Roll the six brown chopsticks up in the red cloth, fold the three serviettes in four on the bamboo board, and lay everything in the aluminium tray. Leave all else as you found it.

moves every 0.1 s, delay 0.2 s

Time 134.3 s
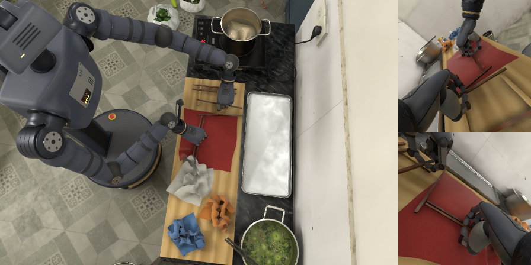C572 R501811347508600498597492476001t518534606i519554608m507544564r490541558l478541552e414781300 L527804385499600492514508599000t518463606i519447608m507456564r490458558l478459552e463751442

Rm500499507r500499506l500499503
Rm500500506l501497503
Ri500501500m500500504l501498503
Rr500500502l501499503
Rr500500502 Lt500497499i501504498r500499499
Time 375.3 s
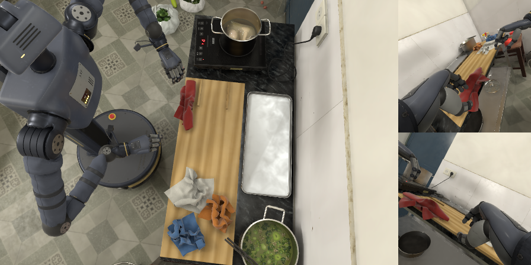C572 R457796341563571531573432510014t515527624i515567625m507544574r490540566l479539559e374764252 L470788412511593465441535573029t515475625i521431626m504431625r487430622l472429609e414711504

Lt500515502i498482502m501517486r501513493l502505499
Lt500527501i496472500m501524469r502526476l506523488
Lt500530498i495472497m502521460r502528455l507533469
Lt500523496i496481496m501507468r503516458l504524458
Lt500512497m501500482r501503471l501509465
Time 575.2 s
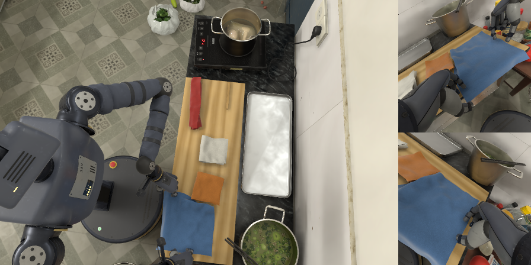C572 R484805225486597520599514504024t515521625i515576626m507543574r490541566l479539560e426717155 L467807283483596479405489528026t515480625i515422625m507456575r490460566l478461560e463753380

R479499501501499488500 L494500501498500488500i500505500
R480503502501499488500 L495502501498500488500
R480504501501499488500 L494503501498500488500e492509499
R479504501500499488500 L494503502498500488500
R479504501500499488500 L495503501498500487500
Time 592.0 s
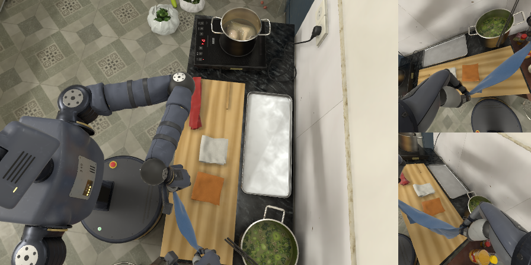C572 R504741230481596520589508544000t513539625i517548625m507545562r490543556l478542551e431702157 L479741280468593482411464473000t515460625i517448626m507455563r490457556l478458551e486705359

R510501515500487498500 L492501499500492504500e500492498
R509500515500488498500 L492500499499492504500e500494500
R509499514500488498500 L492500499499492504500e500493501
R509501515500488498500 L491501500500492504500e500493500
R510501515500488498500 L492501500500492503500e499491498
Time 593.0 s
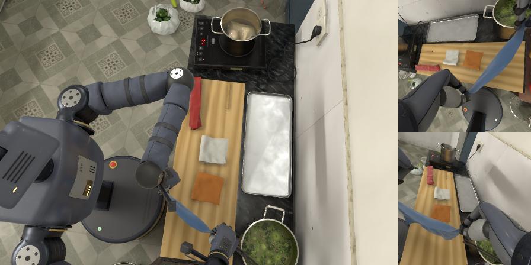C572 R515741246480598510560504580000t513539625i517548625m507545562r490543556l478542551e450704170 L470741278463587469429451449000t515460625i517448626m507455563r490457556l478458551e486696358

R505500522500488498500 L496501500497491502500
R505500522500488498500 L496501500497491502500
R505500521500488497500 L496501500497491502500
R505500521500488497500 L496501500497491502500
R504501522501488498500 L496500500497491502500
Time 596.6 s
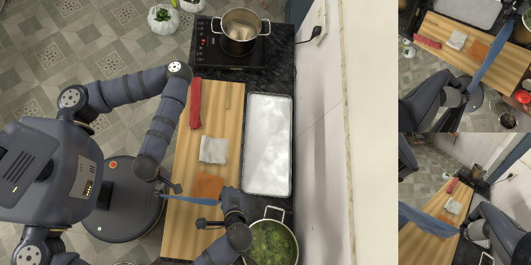C572 R521742271486599502514500599000t512539625i517548625m507545562r490543556l478542551e468707196 L466742277472580446455440434000t515460625i517448626m507455563r490457556l478458551e485695363

hold
hold
hold
hold
R500503499500500499500 L500503500
R500507498 L499507499
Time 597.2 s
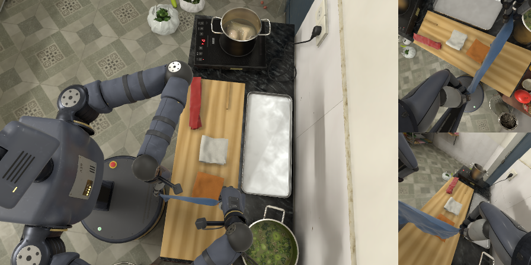C572 R521742271486599502514500599000t512539625i517548625m507545562r490543556l478542551e468707196 L466742277472580446455440434000t515460625i517448626m507455563r490457556l478458551e485695363

R500511497500500498500 L499511497499499499500
R500513496500500497500e497502493 L499513496499499498500
R500512494e496503493 L499512494
R499510491500500498500 L499510492499500499500
R498510489499499498500 L499510489
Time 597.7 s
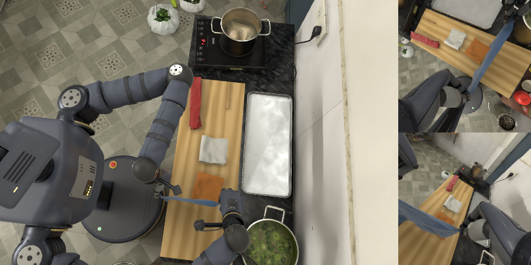C572 R521747269489599502514500599000t512539625i517548625m507545562r490543556l478542551e467709194 L466748276474580445455440434000t515460625i517448626m507455563r490457556l478458551e485697362

R498510488499500498500 L498510488500501500500
R499508487500500498500 L498508486500502500500
R498508486500500497500 L498508486500502500500
R498508487500500497500 L499508487500502500500
R498508487500500498500 L498508487500502500500
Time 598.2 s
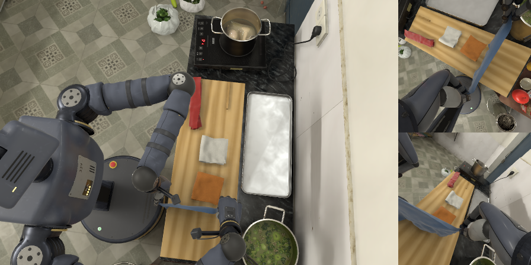C572 R521752263493600501514500599000t513539625i517548625m507545562r490543556l478542551e464711189 L465752269473579445453440435000t515460625i517448626m507455563r490457556l478458551e487700356

R498508487499500498500 L498508487500502500500
R498509487499500497500 L499509487500502500500
R498509487500500497500 L499509488500502500500
R498509488500500498500 L498509487500502500500
R498509488499500498500e493501491 L498509487
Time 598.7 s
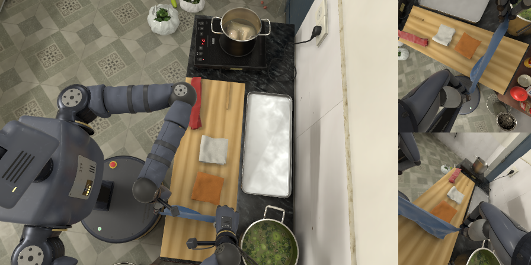C572 R520756256498600500514500599000t513539625i517548625m507545562r490543556l478542551e460714183 L465757262471579447451440437000t515460625i517448626m507455563r490457556l478458551e488703348

R498510488499500497500e493502491 L499509488499501500500
R499509488500500497500e492504491 L498510489499502500500
R499510488500500498500e493502492 L499510488
R498510488500500498500e493502492 L498510488500502500500
R498511488499500497500e492505492 L498510488
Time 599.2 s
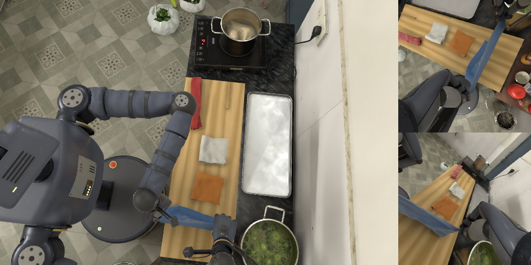C572 R519761249502600500514500599000t513539625i517548625m507545562r490543556l478542551e456716177 L464762256469579447449439439000t515460625i517448626m507455563r490457556l478458551e488706342

R498511488499500497500 L498510488500501500500
R498510489500500498500 L499511489500501499500
R499510489500500498500 L499511489500502499500
R499511489500500497500 L499511489
R498511489 L498510489500501500500
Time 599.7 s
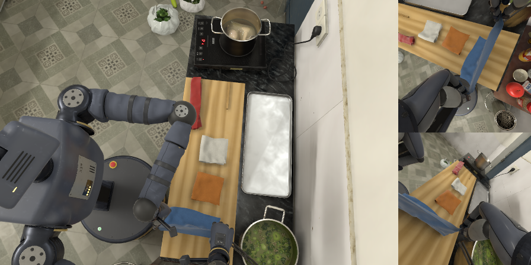C572 R518767243506600499514500599000t513539625i517548625m507545562r490543556l478542551e451718173 L463768249468579448447440440000t515460625i517448626m507455563r490457556l478458551e488709335

R498511489499500498500 L498510489500501500500
R499511489 L498511489
R499511489500500498500 L499512489500501500500
R499511489500500498500 L499512489e497512490
R499511489 L498511489500501500500e496521492
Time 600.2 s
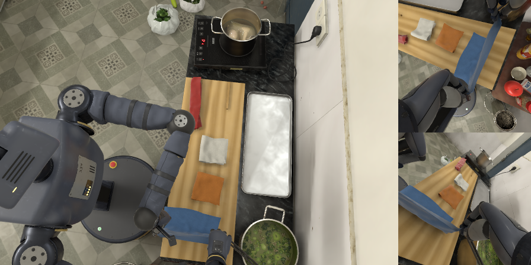C572 R517773237510600498514500599000t513539625i517548625m507545562r490543556l478542551e447721170 L463774244467580449446440441000t515460625i517448626m507455563r490457556l478458551e487713329

R498512489499500498500 L498511489499501500500e495524493
R498512490 L498511490499501500500e494525493
R499509492 L499509492500501500500e495520495
R500506494500500499500 L499506494e496514496
L499503497
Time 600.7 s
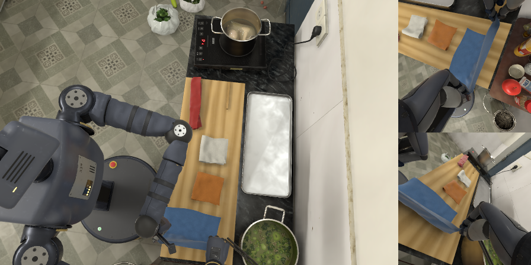C572 R517779231513599498514500599000t513539625i517548625m507545562r490543556l478542551e443723167 L462780238466579449445440442000t515460625i517448626m507455563r490457556l478458551e484723324

R500501499
hold
hold
hold
hold
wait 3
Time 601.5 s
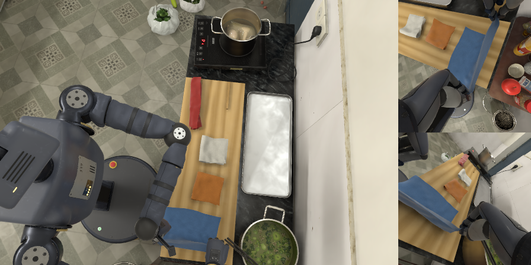C572 R517781230514599498514500599000t513539625i517548625m507545562r490543556l478542551e442724167 L462782236466579450445440443000t515460625i517448626m507455563r490457556l478458551e483727323

hold
R500499502499499500500 L500500502e499505502
R500499505498498501500 L500500504e499509505
R501500507496497503500 L500500507500499500500e499510507
R501501509494497503500 L500500509e499509508
R501500510494496503500 L500500510500499500500
R501500510494496503500 L500500510500499500500
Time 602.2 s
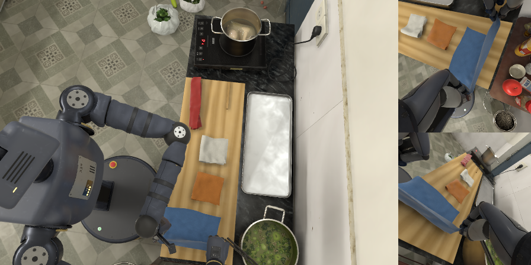C572 R517781232511599494511505599000t513539625i517548625m507545562r490543556l478542551e445724168 L462781238466579449445440442000t515460625i517448626m507455563r490457556l478458551e483729324

R501500509494497504500 L499500509500499500500
R501500510494497504500 L499501509500498500500
R501502510494498504500 L500503511
R501504510494500504500 L500504511500499501500
R502505510495501504500 L500505511500499501500
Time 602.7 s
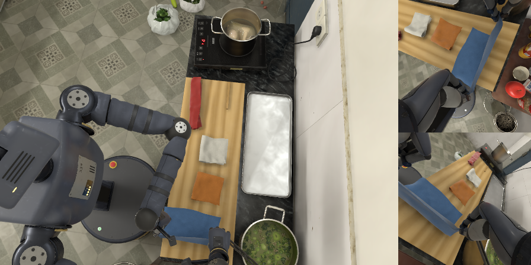C572 R517781236505599485505515599000t513539625i517548625m507545562r490543556l478542551e452722175 L462782243467579449446440441000t515460625i517448626m507455563r490457556l478458551e483731329

R502505510495501505500 L501505511500499500500
R501506511494501505500 L501505511501499500500
R501507511494502505500 L501506512501498500500
R502508511495503504500e510498515 L500508512500498500500
R502509510495504503500e509499514 L501510511499498500500
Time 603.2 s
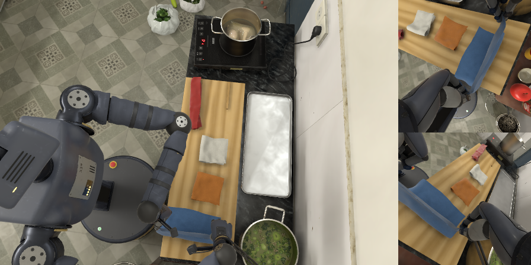C572 R517784242496596473504527596000t513539625i517549625m507545562r490543556l478542551e459721183 L463785249468579448448440439000t515460625i517448626m507455563r490457556l478458551e483733335

R502510511495504502500e508501514 L501511511500498499500
R502512511495505502500e508503515 L501511512500498499500
R502512510495505502500e508501515 L500510511500498499500
R501511509496505502500 L501510510500498499500
R502510507496506502500 L501510508501498500500
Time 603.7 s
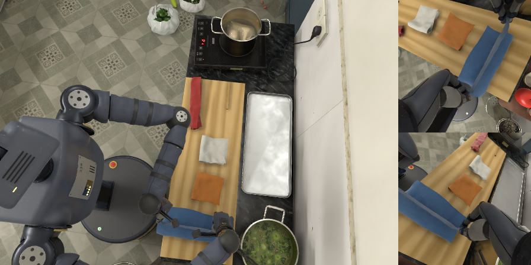C572 R518790247488593465510536593000t513539625i517549625m507545562r490543556l478542551e464721192 L463790256471579447450440438000t515460625i517448626m507455563r490457556l478458551e483736342

R501511506495506502500 L501510507502499500500
R502511505495505502500 L501510506502499499500
R502510506495505502500 L501510507502499499500
R502510506495505502500 L501510507502499499500
R502510506495504502500 L502510506502499499500e496509504
